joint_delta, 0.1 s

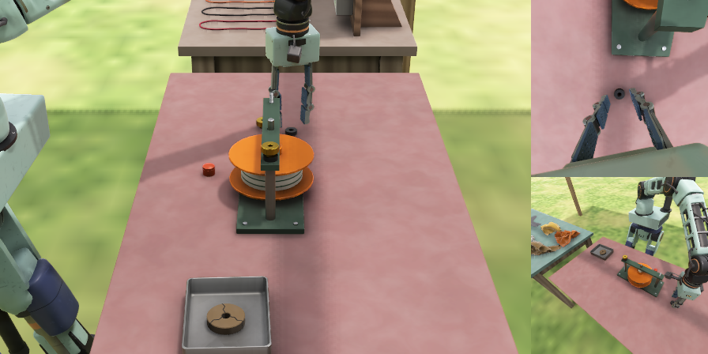R joints -50 69 -9 52 11 60 110, 492 485 45, -1 1 -100, -93 -36 0, 46. Torso joints 395. Base. Camera 570 -1074 805, -7 86 -50, 100 8 -1

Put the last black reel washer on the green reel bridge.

R500503500502501494500500 B500500500
